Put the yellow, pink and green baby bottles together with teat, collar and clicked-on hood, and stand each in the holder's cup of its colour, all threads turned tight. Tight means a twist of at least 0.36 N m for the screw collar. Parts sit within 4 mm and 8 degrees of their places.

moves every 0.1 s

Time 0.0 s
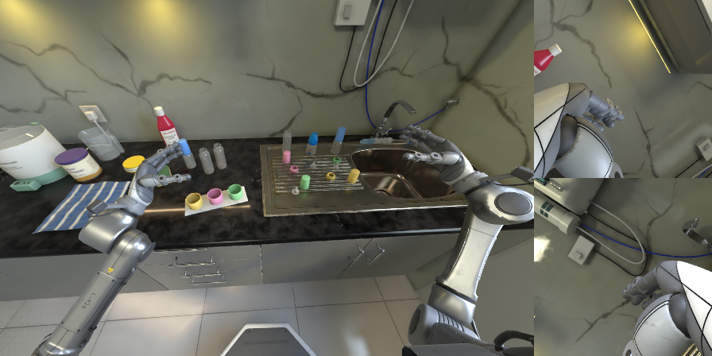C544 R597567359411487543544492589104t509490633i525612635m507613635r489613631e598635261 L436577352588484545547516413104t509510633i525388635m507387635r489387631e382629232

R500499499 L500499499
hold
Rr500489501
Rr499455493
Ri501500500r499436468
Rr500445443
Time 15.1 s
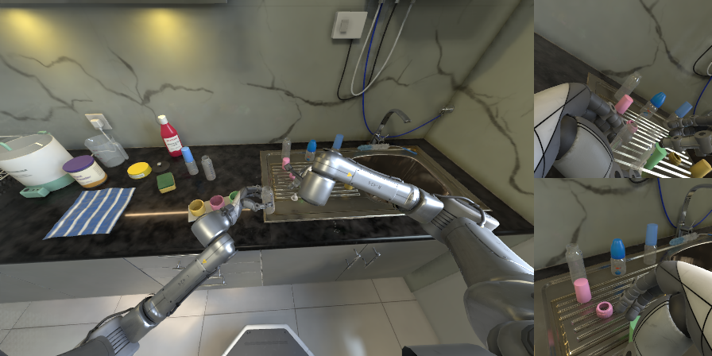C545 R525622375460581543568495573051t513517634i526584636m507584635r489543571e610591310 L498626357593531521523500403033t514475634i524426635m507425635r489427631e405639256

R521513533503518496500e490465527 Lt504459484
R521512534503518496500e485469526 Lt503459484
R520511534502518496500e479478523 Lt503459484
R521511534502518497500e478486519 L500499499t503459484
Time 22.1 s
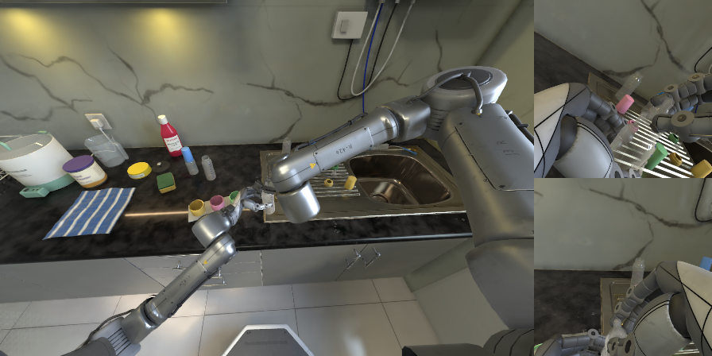C545 R499609356457583535535480591011t516536634i525563636m507564635r489545564e583531334 L498626357592531522523500403033t514475634i525426635m507425635r490426631e407640255

R500501498t499501500i500499500m500499500 Lt502459484
Rt500499500i500501500m500501500r500500501 Lt502459484
L500498499t502459484
R500500499t500499500i500501500m500501500 Lt502459483
Rt500499500i500501500m500501500 Lt502459483
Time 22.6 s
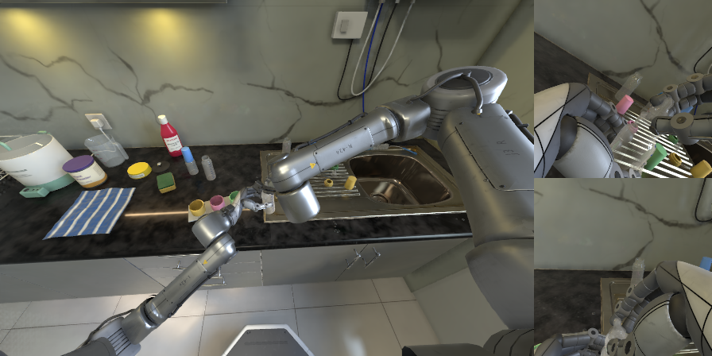C545 R499609356457583535535480592014t516535634i526565636m507566635r489545565e583531334 L498626357593531522523500403033t514475634i525426635m507425635r490426631e407640255

R501499499t499497500i500503500m500503500 Lt501459483
R507496502t499493500i500509499m500507500r500499502 Lt501459484
R515494506t498491500i499513499m499510500r500499504 Lt501459484
R526496513499503499500t498489500i500512500m499511500r500499505 Lt501459483
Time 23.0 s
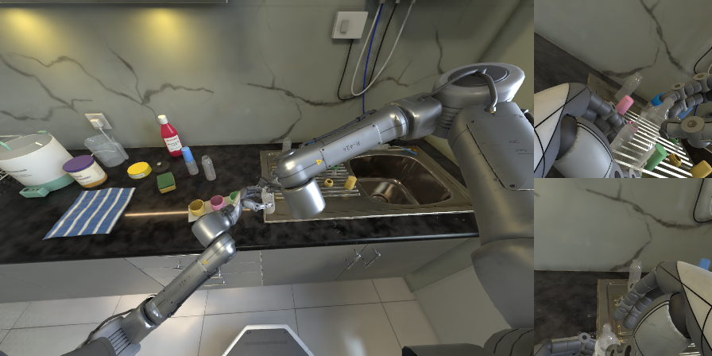C545 R503607358457584535535480591031t515527634i525575635m507574635r489544568e587529333 L498626357593531522523500403033t514475634i525426635m507425635r490426631e407640255

R534500520498505497500t498489500i500511500m500511500r500500504e525489488 Lt501459483
R538504526496508495500t498489500i500509500m500511500 Lt501459483
R540506529494511494500t499491500i500508500m500509500 Lt501459484
R539508531494512494500t499495500r500500501 Lt501459484
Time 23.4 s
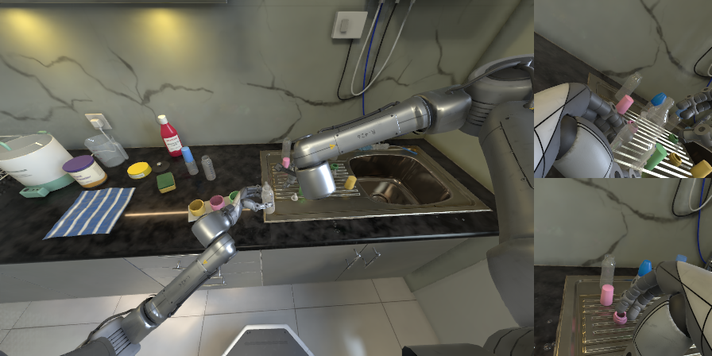C545 R519610370468589533546484588055t513515634i525586635m507587635r489544571e596526328 L498626357592531522523500403033t514475634i525426635m507425635r490426631e406640255

R539509532494513494500m500502500 Lt501459483
R538511532493513494500 Lt501459483
R538511533493513494500 Lt501459483m499513495
R537512533493512495500 Lt501459484
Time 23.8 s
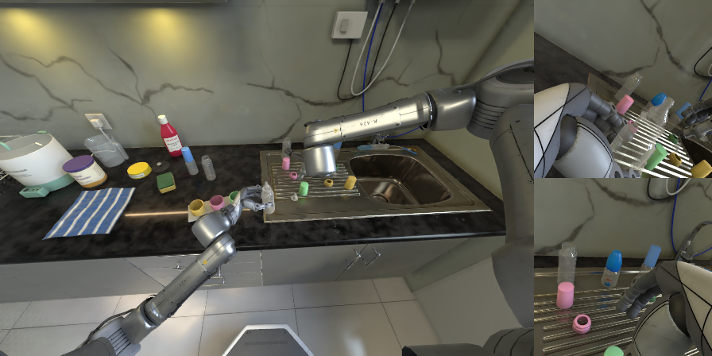C545 R536615384481594529560488579058t513514634i525587636m507588635r489544571e600526326 L498626357592531522523500403033t514475634i525426635m506425635r490426631e406640255

R536512533493512495500 Lt501459484
R535512534493513496500 Lt501459484
R535512535493513496500 Lt501459484m500513496
R535513535492512496500 Lt501459484r499505499
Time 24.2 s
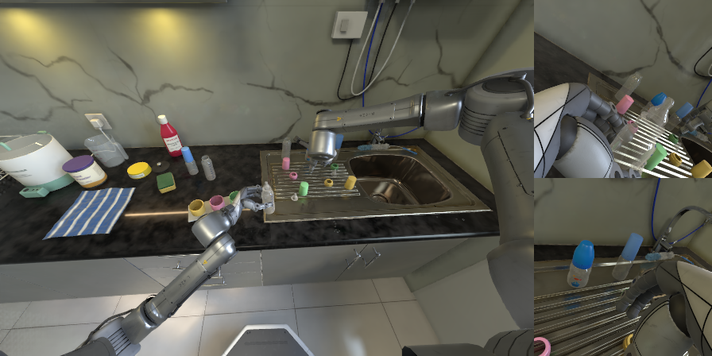C545 R550620396490597522571492570058t513514634i525587636m507588635r489544571e600530327 L498626357592531522523500403033t514475634i525426635m506425635r490426631e406640255

R535513535492512496500 Lt501459484
R535513535492512497500 Lt501459484
R536512535493513497500 Lt501459484r500506498
R537512534493513497500 Lt501459484
